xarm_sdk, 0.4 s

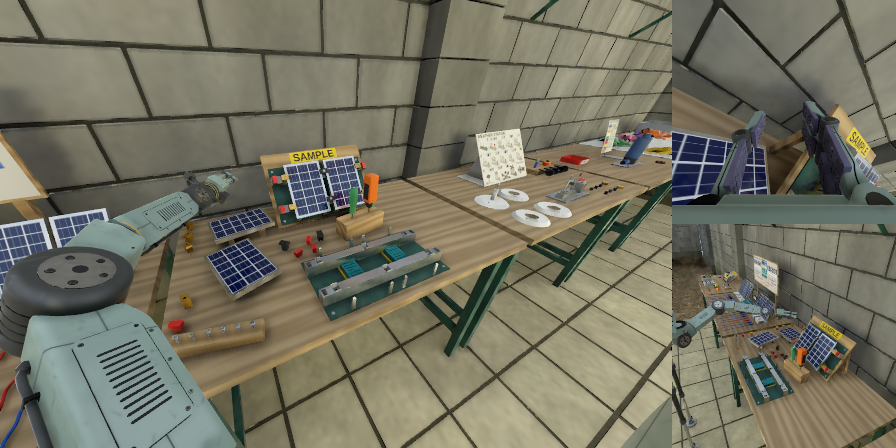R 1098 -17 1054, 92 -34 -20, -8 -66 74, 47. Base. Head -26 32. Camera 236 -40 1366, 76 -37 -53, -44 -90 0
arm.set_servo_cartesian([1098.1, -16.6, 1054.3, 105.2, -39.5, 59.8])
arm.set_gripper_position(335)
base.move(0.0, 0.0, 0.0)
head.move(-26.0, 32.3)

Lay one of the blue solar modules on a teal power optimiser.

arm.set_servo_cartesian([1049.6, 68.6, 962.4, 121.4, -13.0, 58.1])
base.move(-0.3, 0.2, 0.0)
